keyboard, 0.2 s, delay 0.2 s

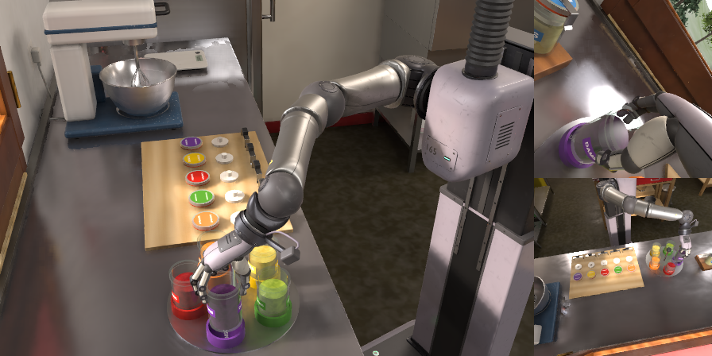R -73 682 700, 0 100 0, -98 0 -20, 50, tips 13 10 105, 20 72 106, 5 73 105, -8 36 47. Base. Camera 1658, 0 55 84, 100 0 0

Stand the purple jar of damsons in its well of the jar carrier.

> f5 x15
